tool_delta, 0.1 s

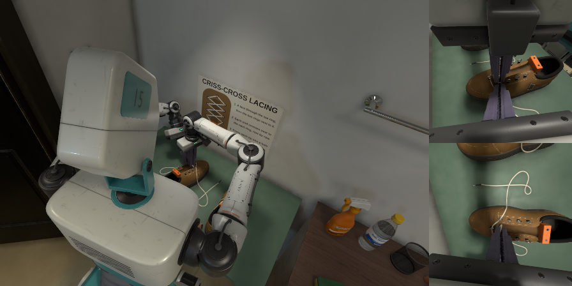R -34 830 733, 0 100 0, -77 0 -64, 4. L -55 840 759, 33 76 -56, -76 -14 -64, 4. Base. Camera 924, 6 68 73, 100 -9 0

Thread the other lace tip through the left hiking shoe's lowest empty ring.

R500500500500500500515 L498500498500500500497 B500500500
